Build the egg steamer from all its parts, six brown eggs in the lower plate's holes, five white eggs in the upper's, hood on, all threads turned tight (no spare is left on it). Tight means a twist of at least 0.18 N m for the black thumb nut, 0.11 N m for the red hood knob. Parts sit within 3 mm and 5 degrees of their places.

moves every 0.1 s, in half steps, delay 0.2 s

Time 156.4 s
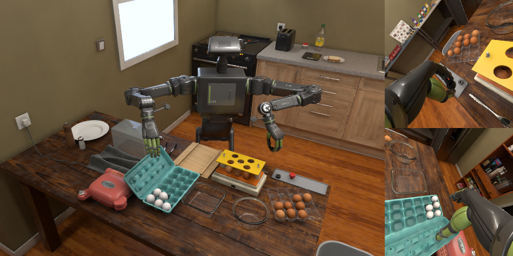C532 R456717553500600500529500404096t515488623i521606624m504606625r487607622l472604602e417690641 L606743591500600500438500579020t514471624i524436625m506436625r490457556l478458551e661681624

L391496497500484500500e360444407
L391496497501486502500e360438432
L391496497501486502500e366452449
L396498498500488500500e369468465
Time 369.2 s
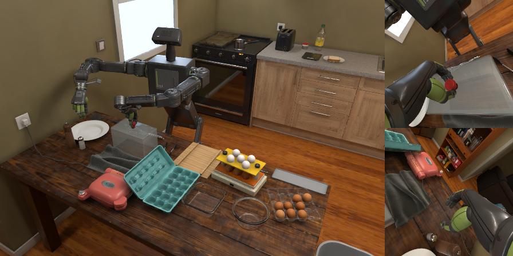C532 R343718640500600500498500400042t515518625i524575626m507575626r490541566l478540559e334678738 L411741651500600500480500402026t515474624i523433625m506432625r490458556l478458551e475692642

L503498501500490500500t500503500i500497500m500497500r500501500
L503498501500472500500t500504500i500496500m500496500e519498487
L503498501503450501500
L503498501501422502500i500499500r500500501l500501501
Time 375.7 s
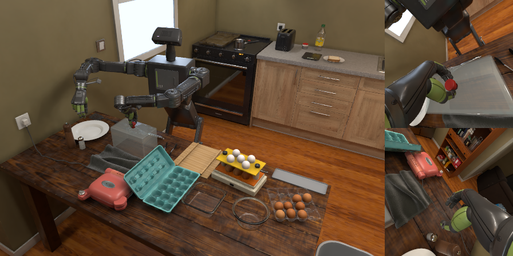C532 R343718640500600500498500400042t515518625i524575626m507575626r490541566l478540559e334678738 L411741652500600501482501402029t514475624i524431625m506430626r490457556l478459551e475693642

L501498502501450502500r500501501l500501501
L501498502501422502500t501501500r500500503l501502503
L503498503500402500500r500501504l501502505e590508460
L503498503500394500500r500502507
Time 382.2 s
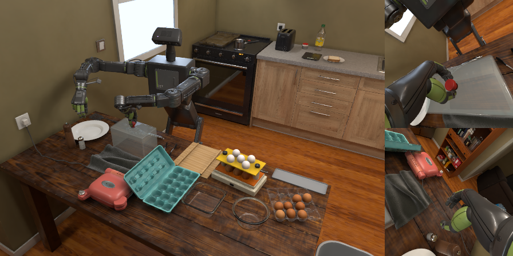C532 R343718640500600500498500400042t515518625i524575626m507575626r490541566l478540559e335678738 L410741653499600501482501402030t515476624i523431626m507431626r490458556l478459551e475692642

L504500501501432502500m500498500r500500503l500500503e564508465
L505500502501408502500i500499500r500501504l500501503
L503496503500394500500r500502507l501502506e599492462
L501496504500390500500i500499500r500500504l500501503
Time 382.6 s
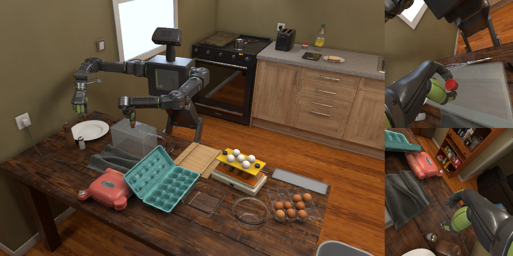C532 R343718640500600500498500400042t515518625i524575626m507575626r490541566l478540559e335678738 L410742653499600501520501402035t515479624i524428625m507427626r490458558l478459552e488694635

L501496504501402502500r500500504e573458479
L501498502501416502500r500500502l500500502
L501498502500426500500r500500502e524438496
L503500501500430500500r500500502
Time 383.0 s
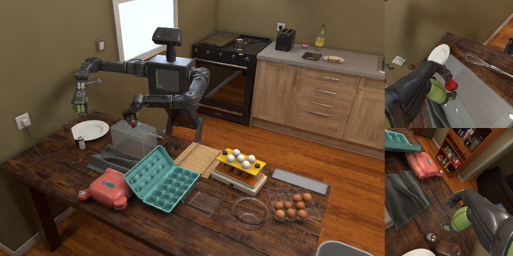C532 R343717640500600500498500400042t515518625i524575626m507575626r490541566l478540559e335678739 L410741653499600500582501443036t515479624i524427625m507427626r490459563l478460556e504686630

L503498501500434500500l501500502
L503498503500436500500r500501501e497480503
L501498504500436500500r500501501e493526498
Re499504498 L503498501500422500500e485566499
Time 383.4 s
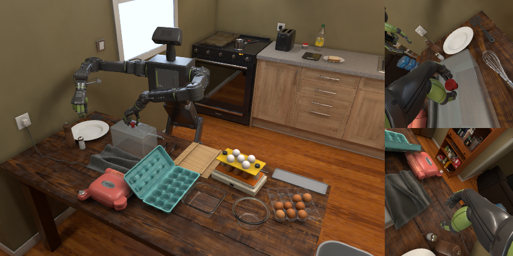C532 R343718640500600500498500400042t515518625i524575626m507575626r490541566l478540559e335678739 L410741653499600499600501495037t515479624i524427625m507427626r490459566l479460559e505675631

L499496498499406503500e461564503
L500498500499394503500l500501500
L500494500498388501500
L501498502499388498500e400504535
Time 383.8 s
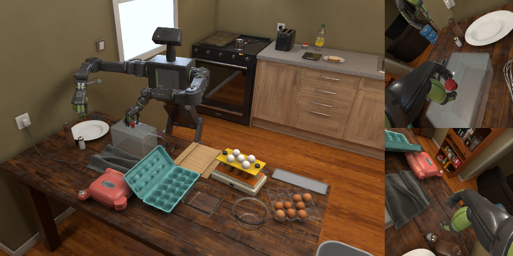C532 R343718640500600500498500400042t515518625i524575626m507575626r490541566l478540559e335678738 L410742653499600499587501550037t515479624i524427625m507427626r490460566l479460559e498686631

L501498502499388498500
L503496501499402498500e413500543
L505498502499424498500
L506498500499454498500
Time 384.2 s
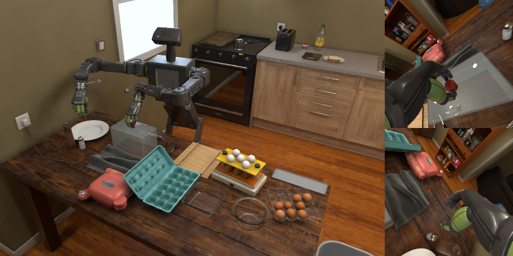C532 R343718640500600500498500400042t515518625i524575626m507575626r490541566l478540559e335678738 L409741653500600499523501597037t515479624i524427625m507427626r490460566l478461559e479688639

L505498502499482498500
hold
L503498501500500500500
Lt500498501i500503500m500503500
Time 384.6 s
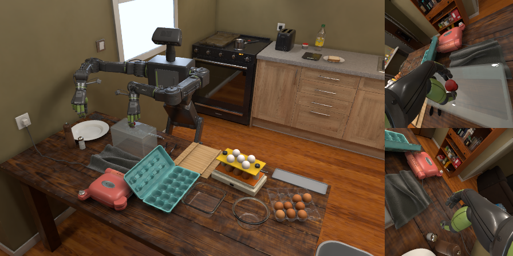C532 R343718640500600500498500400042t515518625i524575626m507575626r490541566l478540559e335678738 L410741653501600499495501600037t515479624i524427625m507427626r490460566l478461559e474689642

L503498501500502500500t500496500i500505500m500506500
L503500501500504500500t500495500i500505500
L502500499500504500500t500498500i500501500m500501500
L502498499500504500500t500494499i500502500m500502499r500500499
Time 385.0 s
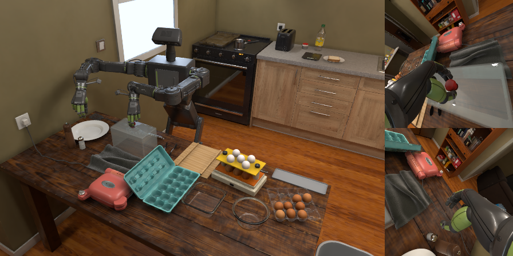C532 R343718640500600500498500400042t515518625i524575626m507575626r490541566l478540559e335678738 L410741653501600499496501600030t515476625i524431626m507431626r490460566l478461559e475689641

L503498501500504500500t501488497i499504499m499505498r500500497l501499498
L503498501500506500500t501483496i499507498m499507497
Lr500500497l501499497
L504498499498504501500t501484496i499507498m500508497r500500497
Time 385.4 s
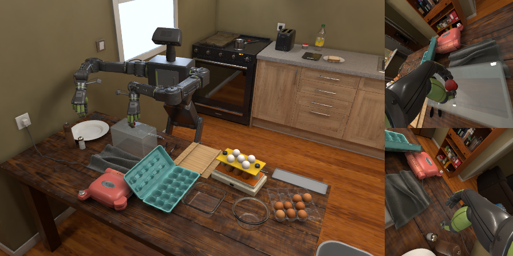C532 R343718640500600500498500400042t515518625i524575626m507575626r490541566l478540559e335678738 L410741653501600499500501600027t515474624i523433625m506432625r490460564l479461558e475688641

L504498501500520500500l501500498
L504498501500540500500r500500497l500500498
L503498503500564500500l500500498
Re499500498 L503498503501584502500e569504466
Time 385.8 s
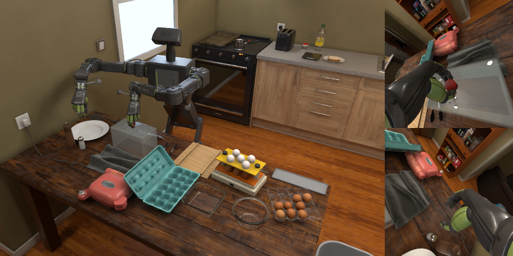C532 R343718640500600500498500400042t515518625i524575626m507575626r490541566l478540559e335678738 L410741653501600499515501599026t516474624i523433625m506432625r490460561l479460555e479687639

L503498501501596502500t500485496r500499497l500499498
L503498501500598500500
L501498504500598500500
L501498504501598502500m500507498r500499498l500499498
